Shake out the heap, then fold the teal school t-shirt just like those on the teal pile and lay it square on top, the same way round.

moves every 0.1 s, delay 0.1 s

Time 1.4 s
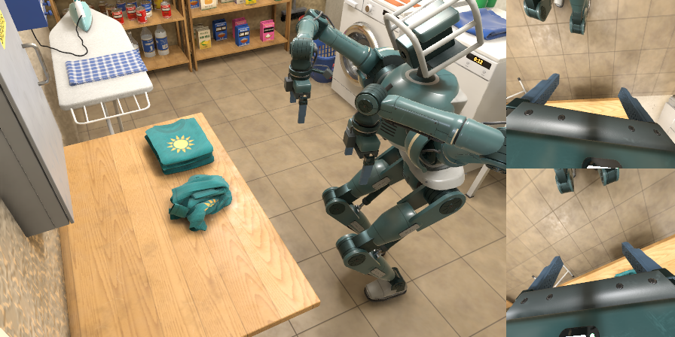C543 R530680516501600500515500401110e547635588 L565676445499600500514500401110e627626404

hold
B503501502
B511504506
B521508511
B532512517
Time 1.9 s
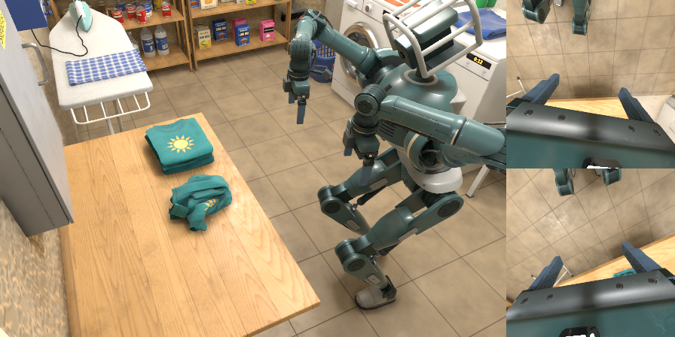C543 R528679513501600500516500401110e544635586 L564676443499600500515500401110e626626403

B542515523
B550518527
B555521530
B559523533
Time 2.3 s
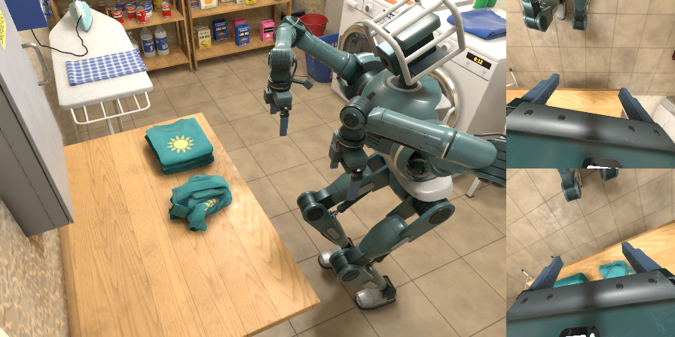C543 R508679493501600500524500403110e518635567 L550676427499600500523500403110e616626391

B562524535
B564524535
B563524534
B559523533
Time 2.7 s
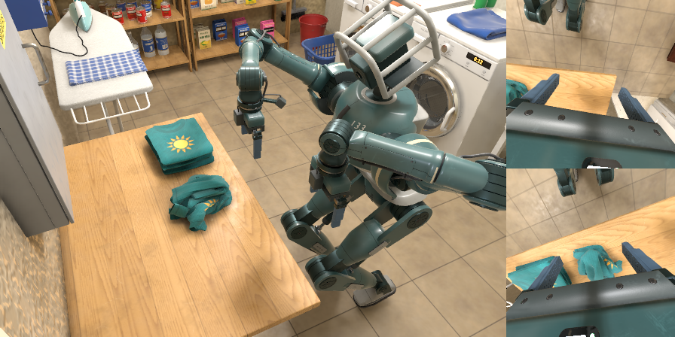C543 R490680469501600501532500405110e497635547 L537676407499600500532500405110e607626379

B554521530
B548518526
B540515522
B531511517
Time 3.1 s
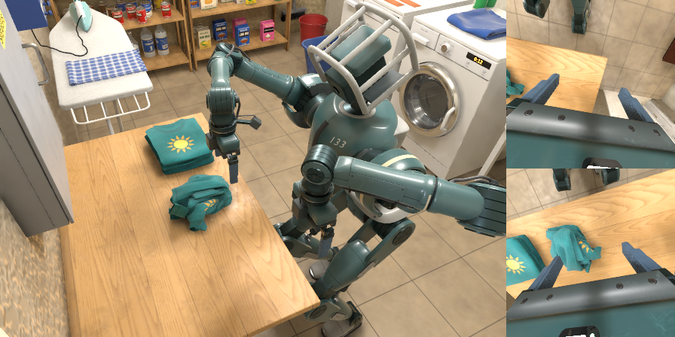C543 R473680442501600501541500409110e470635517 L526676385500600500541500409110e597626362

B521508512
B510504506
hold
hold
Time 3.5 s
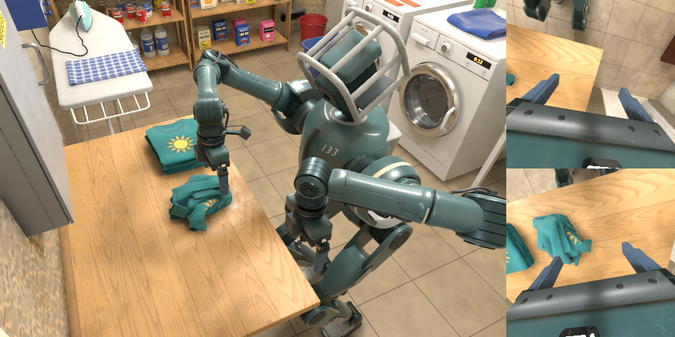C543 R470680436501600501543500410110e464635510 L524676379499600500543500410110e596626358

hold
hold
hold
hold
R491510499500493500495
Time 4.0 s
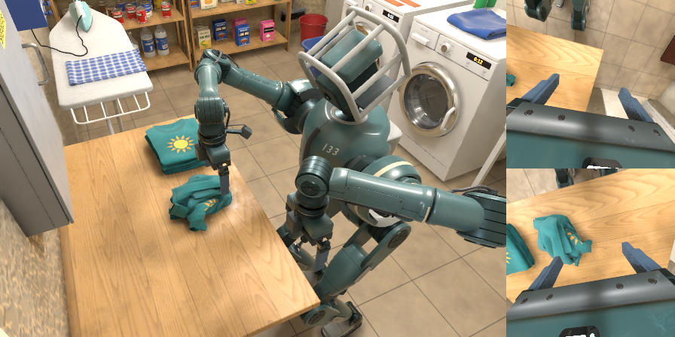C543 R470680436501600501543500410110e465635510 L524676380499600500543500410110e596626358

R483520497500486500489
R480526497500483500500
R481525497500483500495
R483525497500483500500
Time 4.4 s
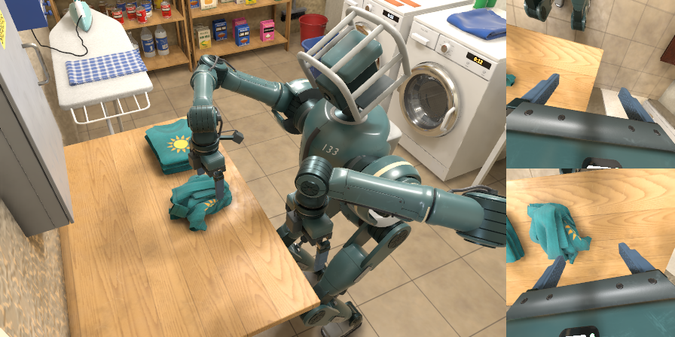C543 R463688435501600501560500420095e461642510 L524676380499600500543500410110e596626358

R484525497500483500495
R486525498500483501500
R487525498499483501494
R489525499499483500500
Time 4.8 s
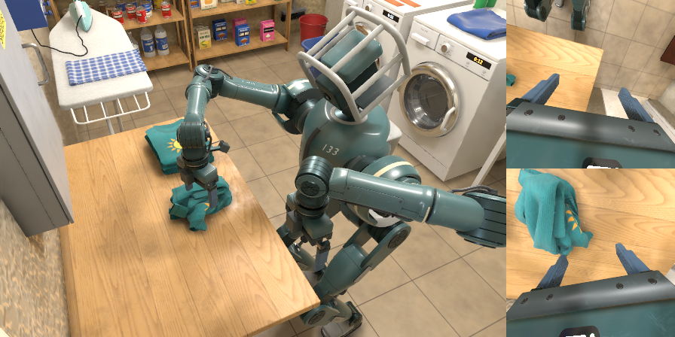C543 R458697434500600501576500435089e459647509 L524676380499600500543500410110e596626358

R491525499500483500495e496512500
R493525499500483500500e497511499
R495526499500484501500
R495527500500488501500
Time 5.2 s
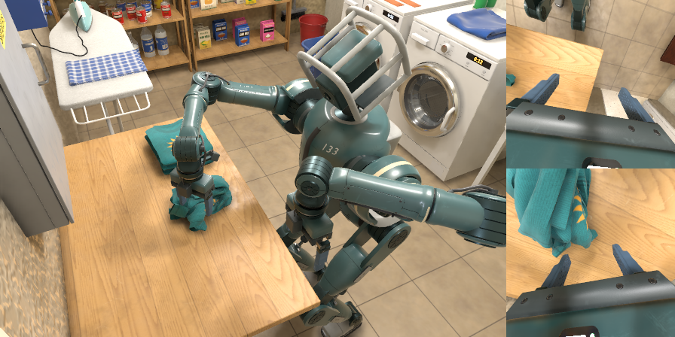C543 R453709434500600500591500459078e457655509 L524676380499600500543500410110e596626358

R496527500500493500500
R498526500500496500500
R499524500500497500500
R499521500
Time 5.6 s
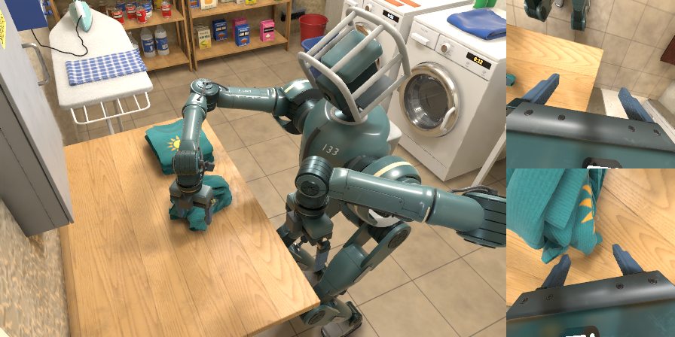C543 R452721434500600500595500469078e455660509 L524676380499600500543500410110e596626358

R499518500
R500514500
R501511500
hold
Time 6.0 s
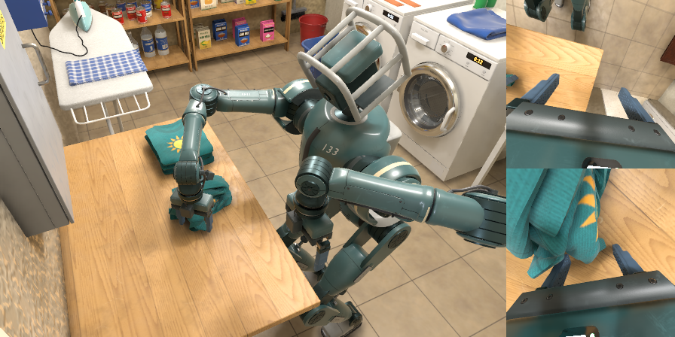C543 R452728434500600501595500470078e455664508 L524676380499600500543500410110e596626358

R500502500
hold
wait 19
R500500500500500500486
R500501501500500500472
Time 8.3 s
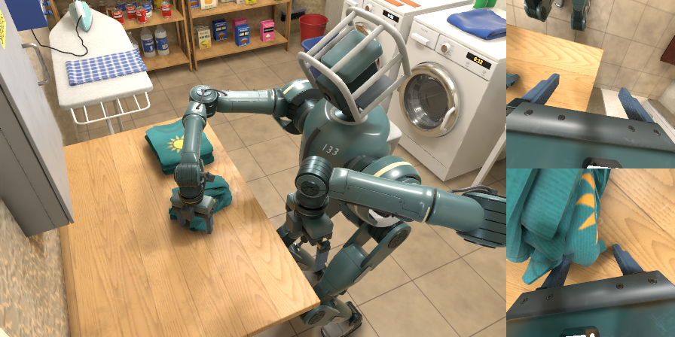C543 R452729434500600500595500470074e455664508 L524676380499600500543500410110e596626358

hold
R500501501
hold
hold
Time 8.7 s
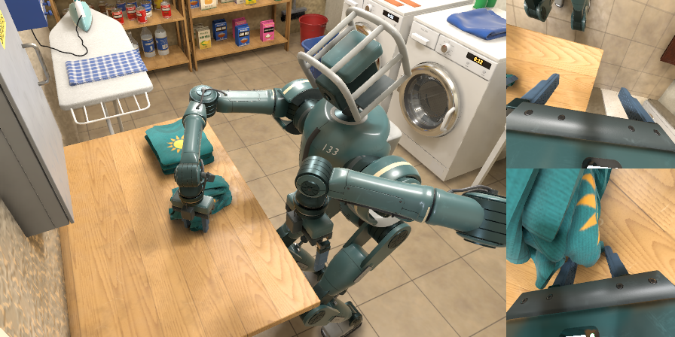C543 R452729434500600500595500470050e455664509 L524676380499600500543500410110e596626358

hold
R500500500500500500490
R500500500500500500490
R500500500500500500490
R500500500500500500496
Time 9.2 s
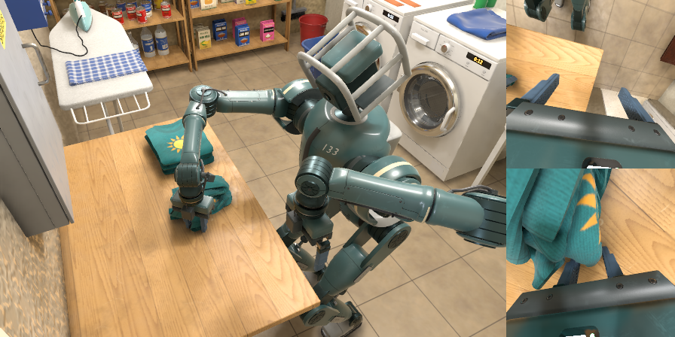C543 R452729434500600500595500470034e455664509 L524676380499600500543500410110e596626358

R500500500500500500504
hold
R500500500500500500490
R500500500500500500490
R500500500500500500490
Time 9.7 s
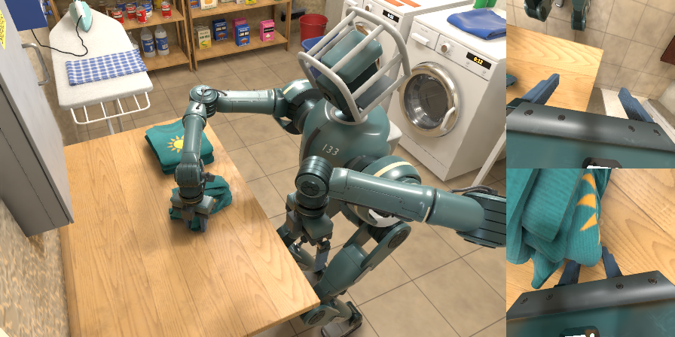C543 R452729434500600500595500470033e455664509 L524676380499600500543500410110e596626358

R500500500500500500495
hold
hold
R500500500500500500490
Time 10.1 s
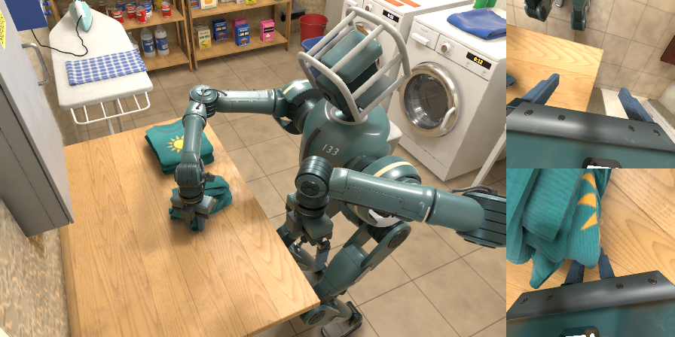C543 R452729434500600500595500470024e455664509 L524676380499600500543500410110e596626358

hold
R500500500500500500497
hold
R500501500500500500494
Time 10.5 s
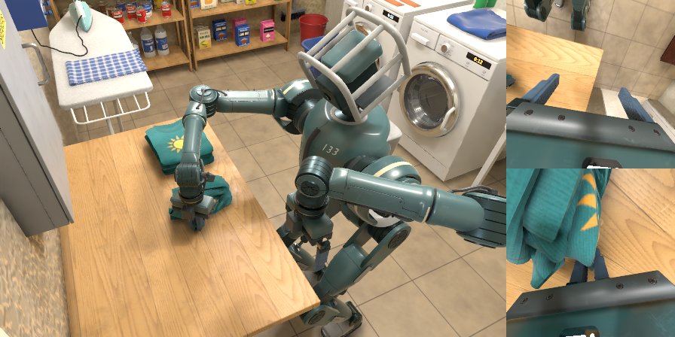C543 R452729434500600500595500470012e455664509 L524676380499600500543500410110e596626358

R500501500500500500494
hold
R500500500
hold
R500500500500500500490
hold
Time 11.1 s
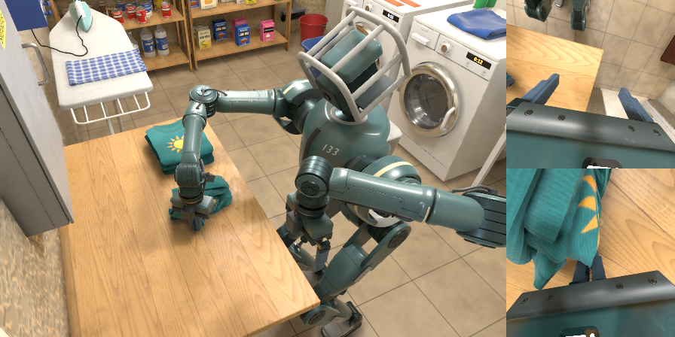C543 R452729434500600500595500470005e455664509 L524676380499600500543500410110e596626358

hold
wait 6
R500494500
R500488500
R500482499
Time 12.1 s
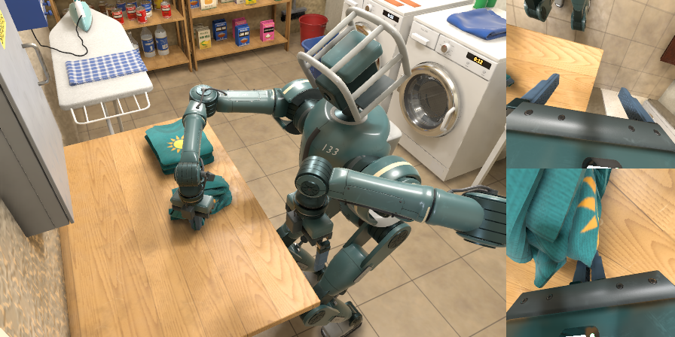C543 R452728434500600500595500470005e455664509 L524676380499600500543500410110e596626358

R501480499
R501478499499502502500
R501475498498504504500
R501472497497504504500e503483502
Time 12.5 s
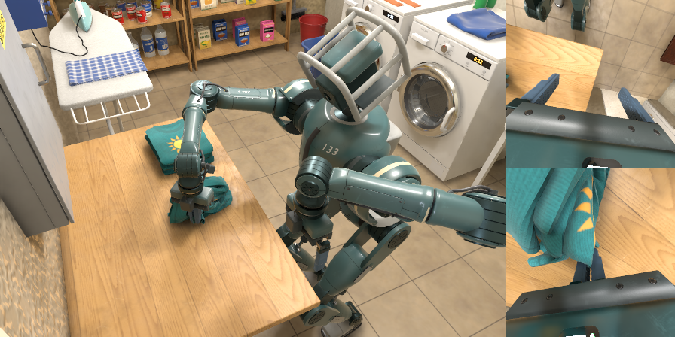C543 R452718434497600499594502467005e456658509 L524676380499600500543500410110e596626358

R501470496497504504500e504481501
R502468495498504504500e505481500
R504466494498505504500e506481498
R504463493497505504500e507480497
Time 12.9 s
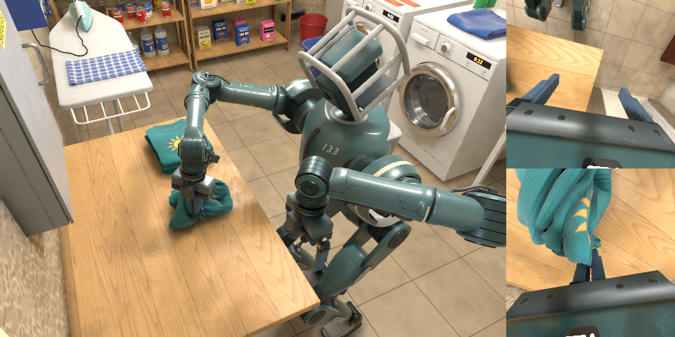C543 R453704431491599495592506461005e458650509 L524676380499600500543500410110e596626358

R505461493497504505500
R506458492498504505500
R506455492498505504500
R506453491498505504500
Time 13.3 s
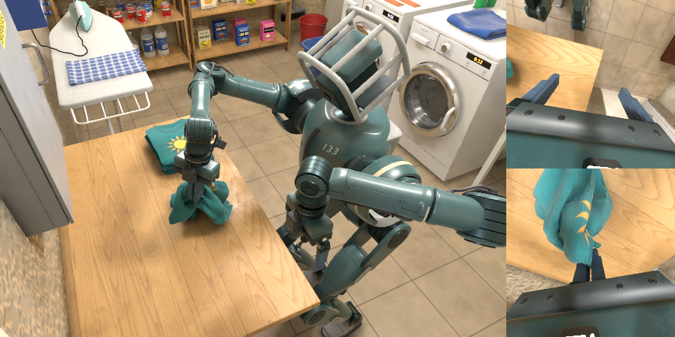C543 R455686428484598492589511455005e462641507 L524676380499600500543500410110e596626358

R507451490497504504500
R508448489497504505500
R507449490498504504500
R505468494499503503500
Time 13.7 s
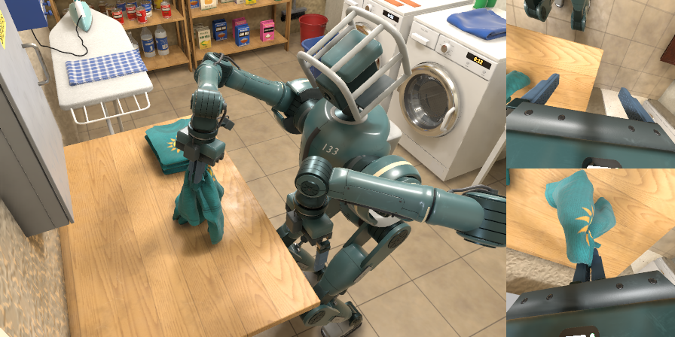C543 R458667424478597490585514450005e466634503 L524676380499600500543500410110e596626358

R502489498
hold
hold
hold
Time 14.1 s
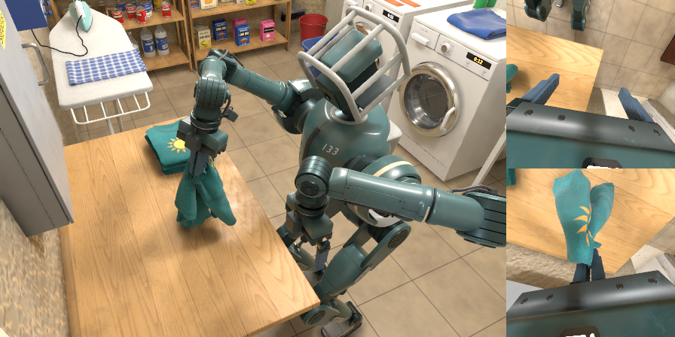C543 R459661423476597489584515448005e470630501 L524676380499600500543500410110e596626358

hold
hold
hold
hold
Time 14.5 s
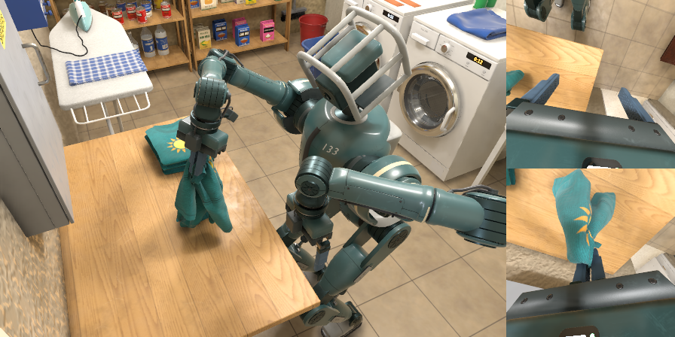C543 R459662423476597489584515449005e470630501 L524676380499600500543500410110e596626358

hold
hold
hold
hold
